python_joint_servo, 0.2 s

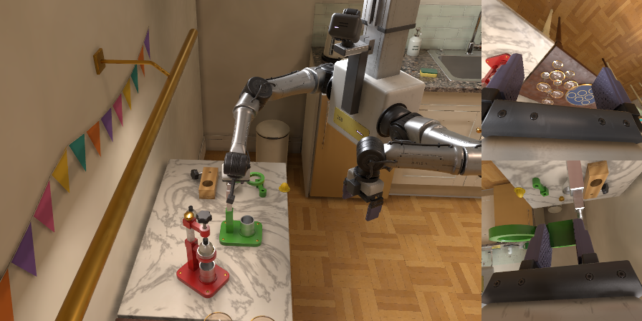R joints 98 -5 -119 57 -71 107 -8, 561 -28 1083, -27 -55 -79, 90 -43 0, 32. L joints -14 109 23 122 110 -88 38, 376 410 1228, 0 0 -100, 0 100 0, 94. Torso joints 426. Base. Camera 1107 1126 2057, -36 -74 -57, -90 44 0
right.servo_j([1.710, -0.090, -2.086, 0.998, -1.240, 1.872, -0.145])
right.gripper.move(0.032)
left.servo_j([-0.244, 1.895, 0.407, 2.130, 1.914, -1.528, 0.658])
left.gripper.move(0.094)
torso.move(0.426)
base.move(0.000, 0.000, 0.000)

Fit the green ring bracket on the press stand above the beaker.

right.servo_j([1.699, -0.107, -2.100, 0.879, -1.236, 1.902, -0.190])
right.gripper.move(0.000)
left.servo_j([-0.244, 1.894, 0.407, 2.130, 1.914, -1.528, 0.657])
